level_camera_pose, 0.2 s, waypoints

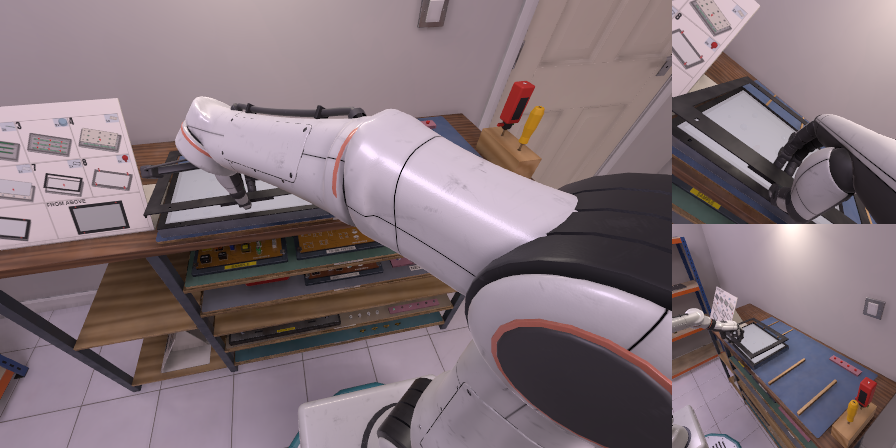R -204 441 517, 0 99 13, -21 -13 97, 23, tips 23 47 175, 33 91 178, 9 91 177, -14 61 79, -31 60 72. Base. Head -11 46. Camera 538, 0 72 70, 100 0 0
R449610379500599513479487597023t500500500i500500500m500500500r500500500l500500500 B500500500 E500500

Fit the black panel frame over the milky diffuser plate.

R449610380500599514479487597008t501515496i499491497m500492497l501500500
